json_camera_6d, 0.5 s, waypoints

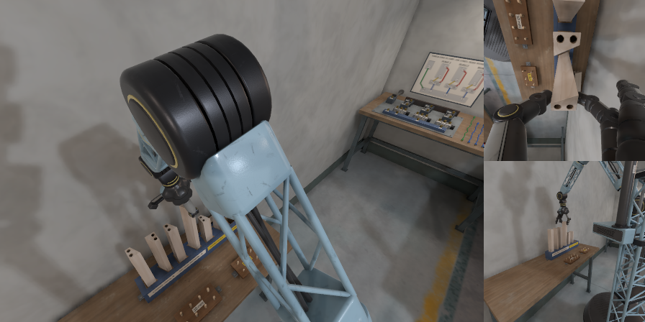R -208 181 851, 13 66 74, -68 -49 55, 37, tips 0 -33 175, 30 102 174, 0 28 178, -30 99 175. Base. Camera 1020, 0 -77 -64
{"arm": {"position": [-0.208, 0.181, 0.851], "rotation": [-0.724, 0.573, -0.384, -0.678, -0.488, 0.549], "gripper": 0.037, "thumb": [0.000, -0.033, 0.175], "index": [0.030, 0.102, 0.174], "middle": [0.000, 0.028, 0.178], "ring": [-0.030, 0.099, 0.175]}, "base": [0.000, 0.000, 0.000]}

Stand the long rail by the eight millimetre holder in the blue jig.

{"arm": {"position": [-0.213, 0.189, 0.853], "rotation": [-0.723, 0.587, -0.365, -0.676, -0.491, 0.549], "gripper": 0.022, "thumb": [0.000, -0.018, 0.171], "index": [0.030, 0.101, 0.174], "middle": [0.000, 0.007, 0.171], "ring": [-0.030, 0.099, 0.175]}, "base": [0.000, 0.000, 0.000]}
